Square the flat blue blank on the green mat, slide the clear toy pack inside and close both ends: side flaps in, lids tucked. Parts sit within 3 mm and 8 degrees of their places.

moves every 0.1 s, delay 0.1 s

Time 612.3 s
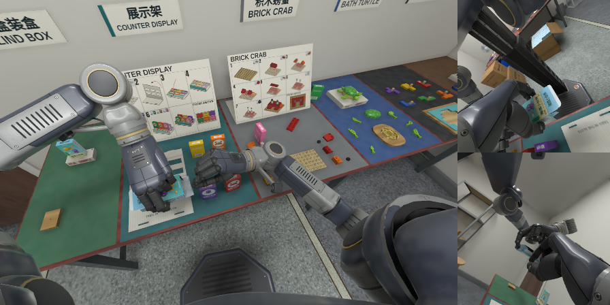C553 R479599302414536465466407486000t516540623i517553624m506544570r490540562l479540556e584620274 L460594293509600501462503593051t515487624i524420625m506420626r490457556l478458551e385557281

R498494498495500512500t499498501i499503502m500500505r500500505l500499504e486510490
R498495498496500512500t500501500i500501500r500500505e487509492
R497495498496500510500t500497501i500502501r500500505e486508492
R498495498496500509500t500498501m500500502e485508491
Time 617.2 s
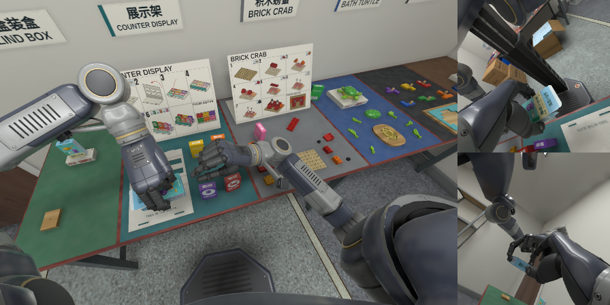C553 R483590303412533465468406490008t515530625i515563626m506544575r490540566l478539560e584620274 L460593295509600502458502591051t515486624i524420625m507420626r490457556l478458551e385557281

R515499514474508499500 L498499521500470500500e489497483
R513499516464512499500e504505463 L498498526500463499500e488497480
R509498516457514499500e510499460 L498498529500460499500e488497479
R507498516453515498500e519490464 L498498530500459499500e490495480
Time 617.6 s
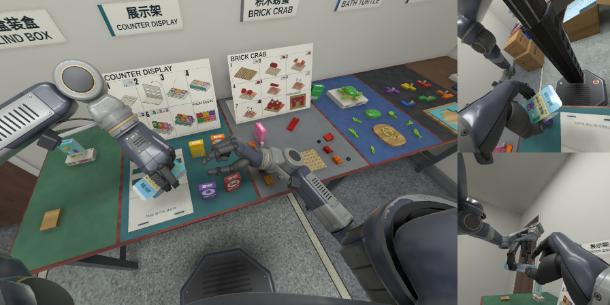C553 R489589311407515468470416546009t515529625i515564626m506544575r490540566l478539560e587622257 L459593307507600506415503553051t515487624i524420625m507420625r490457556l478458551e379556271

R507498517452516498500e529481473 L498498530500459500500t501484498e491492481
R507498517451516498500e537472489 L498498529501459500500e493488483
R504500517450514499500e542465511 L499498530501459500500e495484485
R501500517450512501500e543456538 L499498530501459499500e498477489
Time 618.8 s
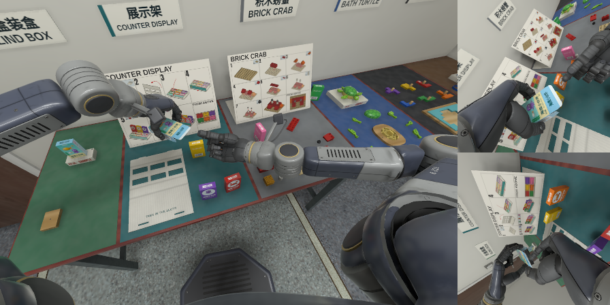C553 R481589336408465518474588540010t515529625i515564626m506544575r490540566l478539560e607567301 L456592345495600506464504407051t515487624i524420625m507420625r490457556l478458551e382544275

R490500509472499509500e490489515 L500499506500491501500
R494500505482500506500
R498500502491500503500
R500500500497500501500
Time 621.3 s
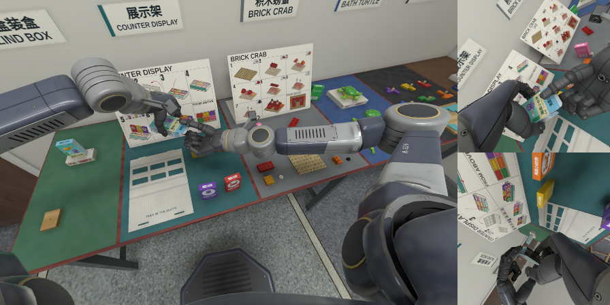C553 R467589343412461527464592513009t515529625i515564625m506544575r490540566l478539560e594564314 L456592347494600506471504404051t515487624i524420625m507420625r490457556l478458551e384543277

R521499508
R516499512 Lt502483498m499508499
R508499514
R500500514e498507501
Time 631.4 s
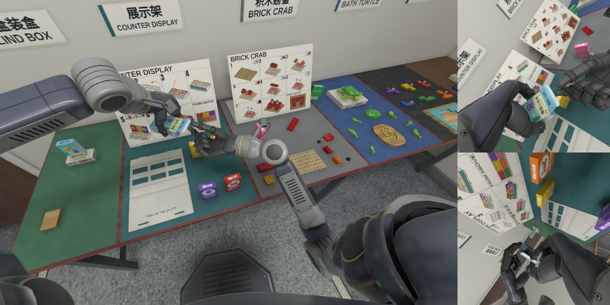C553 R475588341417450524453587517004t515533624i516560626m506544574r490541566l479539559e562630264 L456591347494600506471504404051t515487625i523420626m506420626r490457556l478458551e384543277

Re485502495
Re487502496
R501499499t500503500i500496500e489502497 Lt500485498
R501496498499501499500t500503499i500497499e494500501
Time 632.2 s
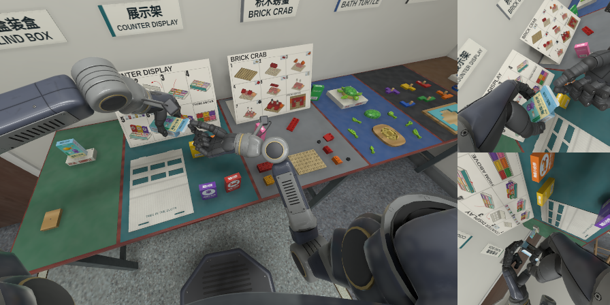C553 R474585341416452526454587516000t516537623i516556625m506543573r490540565l479539559e556630266 L456592347494600506471504404051t515487625i523420626m506420626r490457556l478458551e384543278

R490495501t500504499i501496499m500500497r500500497l501500497
R494502501500500499500t499499501i499503501m500500502r500500502l500500502
R499508500499500498500r500500502l500500502
R502511499499500496500i499503501m500500502r500500502l500500502
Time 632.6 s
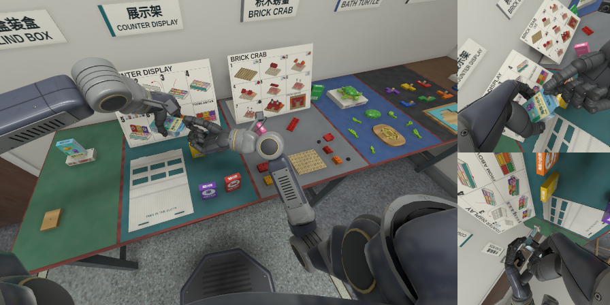C553 R471584342416453526455588516000t515538624i516554625m506543572r490540564l479539558e556630268 L456592347494600506471504404051t515487625i523420626m506420626r490457556l478458551e384543277

R504511498499500494500m500500501r500500501l500500501
R503509499498500492500
R501507499497500490500
R499506499496500488500
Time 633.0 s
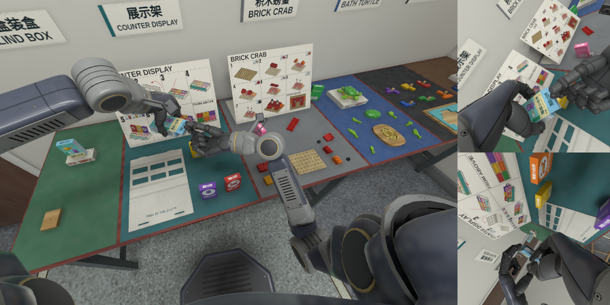C553 R472589342411462527465593513000t515537625i516556626m506543574r490540566l478539560e557629270 L456592347494600506471504404051t515487625i523420626m506420626r490457556l478458551e384543278

R498506500496501488500
R497504500496501488500
R497503500496500489500
R498504500497500491500 Lt499485498m501507498
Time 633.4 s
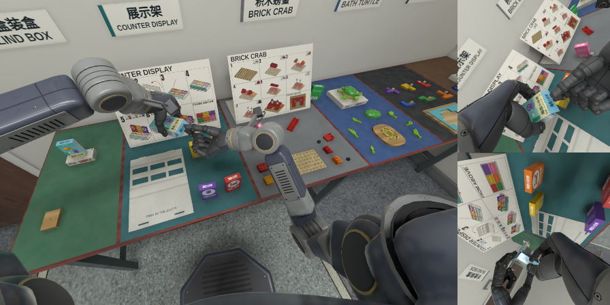C553 R471592342407478529480598508000t515537625i516556626m506543574r490540566l478539560e557627278 L456592347494600506471504404051t515487625i523420626m506420626r490457556l478458551e384543277

R499504500498500493500
R499503499499500496500
R500503499
R500502499 Lt501484497i500508499m500508498
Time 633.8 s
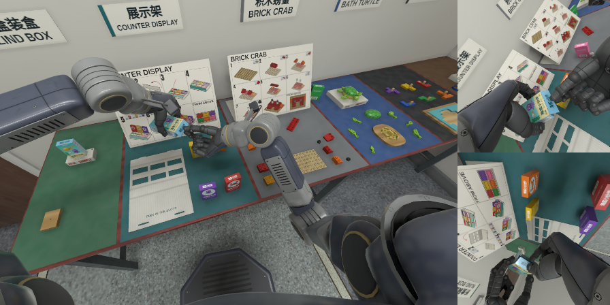C553 R470594342405490530491599505000t515537625i516556626m506543574r490540566l478539560e557625284 L456592347494600506471504404051t514487625i523420626m507420625r490457556l478458551e384543277

hold
hold
hold
Lt502484498i499507499
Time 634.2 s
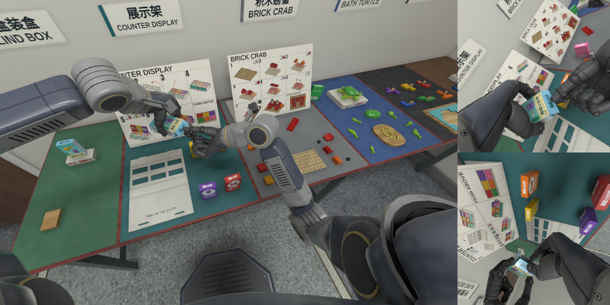C553 R469595342405490530491599505000t515537625i516556626m506543574r490540566l478539560e557625283 L456592347494600506471504404051t513487624i524421626m507420625r490457556l478458551e384543277

R500500499501500502500
R499502499503501510500
R499504500505502517500
R499502500505501515500 Lt503483498
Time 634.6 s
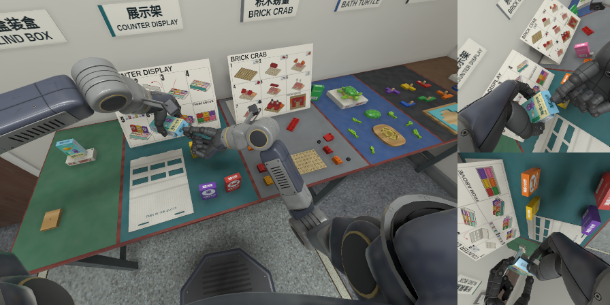C553 R469595342407479530481598508000t515537625i516556626m506543574r490540566l478539560e556628273 L456592347494600506471504404051t514487624i524421625m507420625r490457556l478458551e384543277

R499499500504501510500
R499498500502501506500
R499498500501500503500
R499498500500500499500 Lm499508499
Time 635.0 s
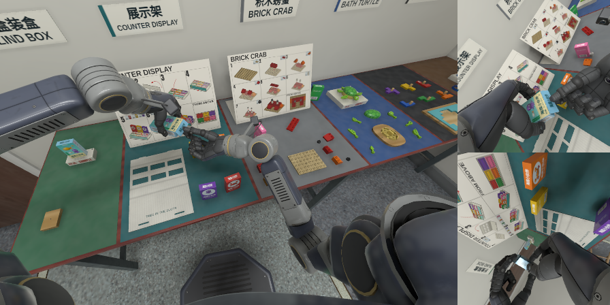C553 R468595343411465530468594513000t515537625i516556626m506543574r490540566l478539560e555630268 L456592347494600506471504404051t515487624i524421625m507420625r490457556l478458551e384543277

R499498499498500495500
R499498499497500492500 Li499508499
R498499499498500492500 Lm500508498
R498500500
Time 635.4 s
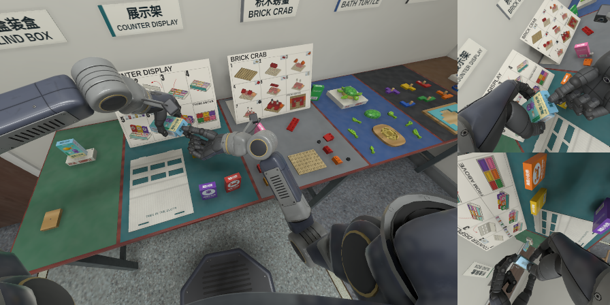C553 R468595343409473531475596510000t515537625i516556626m506543574r490540566l478539560e556628275 L456592347494600506471504404051t516487624i524420625m506420626r490457556l478458551e384543277

R499502500
R499504500500500502500
R498505500501500503500
R498505500501500503500
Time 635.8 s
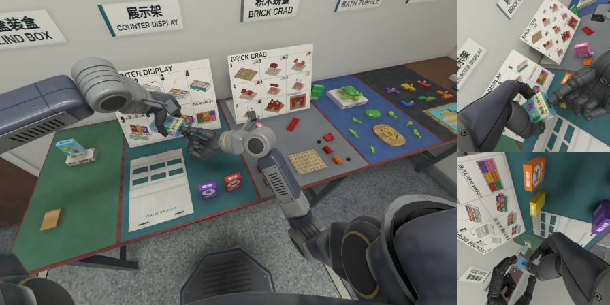C553 R467596344409474531476596510000t515537625i516556626m506543574r490540566l478539560e556629273 L456592347494600506471504404051t516487624i524421625m507420625r490457556l478458551e384543277

R497503500501500502500
R497501500
hold
Rt501502500
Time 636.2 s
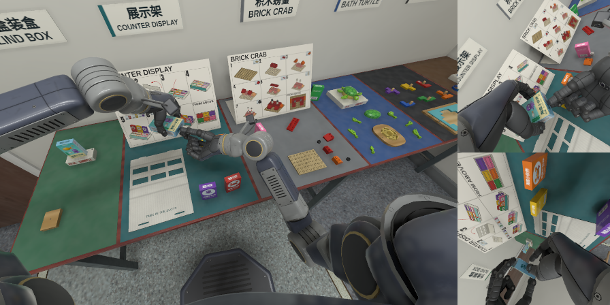C553 R466597344409471531473596511000t514536625i516556626m506543574r490540566l478539560e555629272 L456592347494600506471504404051t515487624i523421625m506420625r490457556l478458551e384543277

R501500499500500501500t501502499
R506501497500499502500
R511501495501499504500t501502499
R516500494502500505500
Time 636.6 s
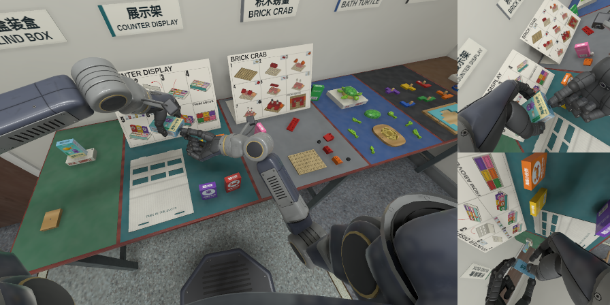C553 R467597343410470530472595511000t515538624i516556626m506543574r490540566l478539560e556629270 L456592347494600506471504404051t516487624i523421625m506420625r490457556l478458551e384543277

R517500494502501505500t500499501
R510499496502500504500
hold
R501500500500500500500 Lt500483498
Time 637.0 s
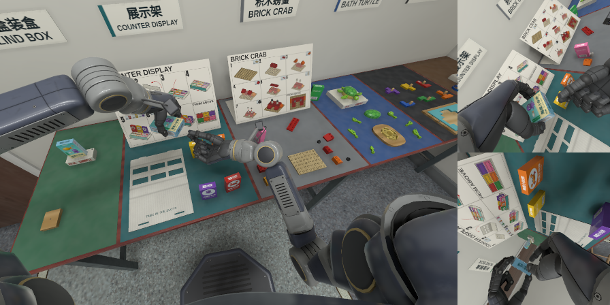C553 R472597342412462529465593514000t515537625i516556626m506543574r490540566l478539560e555631262 L456591347494600506471504404051t516487624i524421625m507420625r490457556l478458551e384543278

hold
hold
R505499498i500501500 L493502497503504503500
R511498498t500491500i499509500 L483506495505509508500
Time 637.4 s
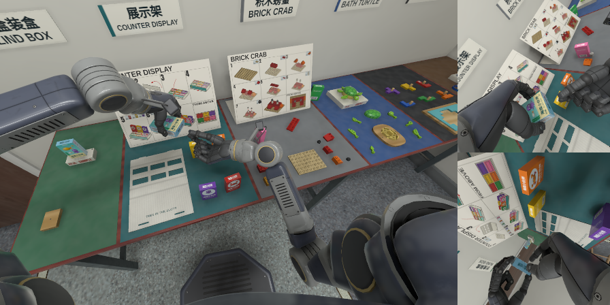C553 R473597342412463530465593514000t515537625i516556626m506543574r490540566l478539560e555631262 L456592347494600506471504404051t515487624i524421625m507420625r490457556l478458551e384543277

R519497498t500483500i499517500 L469512492508515514500
R527496499t500479500i499521500 L457517491511520519500e480506460
R533494498t500485499 L450520489513523522500e479506449
R538494498 L447522487513524522500e481507441
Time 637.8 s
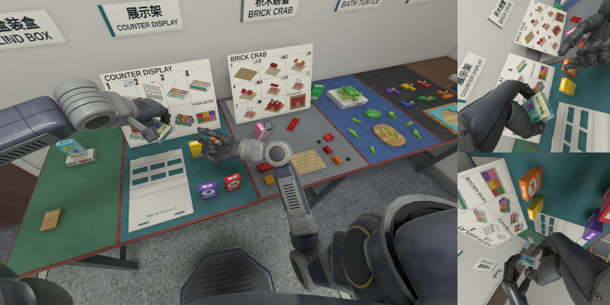C553 R481597341412463530465593514020t515523625i515571626m506543574r490540566l478539560e554631259 L442597345477595521450507414051t515487624i524421625m507420625r490457556l478458551e377545265

R536494498 L448522483509521517500e488501441
R530495499 L450521479504517511500e495493445
R521497499 L453519475499511504500e501485452
R514498499 L455518472495506498500e503495457
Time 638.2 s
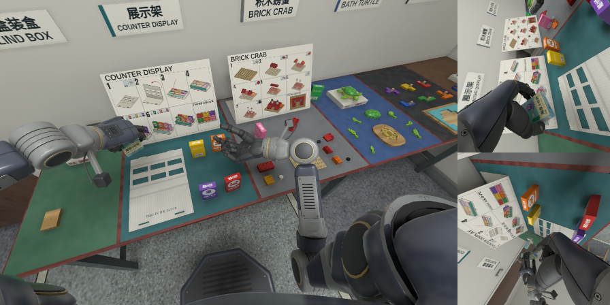C553 R497594341412463530465593514031t515515624i515579626m506543574r490540566l478539560e554631257 L416607338465583543423501436051t515487624i524421625m507420625r490457556l478458551e372544235

R508498500 L454518471492503495500
L454518469491503494500
R500500499 L455519467491504494500
L455519466491504494500e506527478
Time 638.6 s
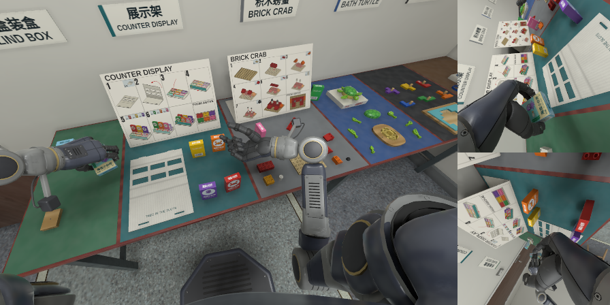C553 R499594341412463530465593514031t515515624i515579626m506543574r490540566l478539560e554631258 L395616325474590535420500440051t515487624i524421625m507420625r490457556l478458551e374557217

Re502500500 L455519467490503493500e505518486
L454519468490503494500e503514494
L454519468490503494500e501510500
L454520467490503494500e498509508
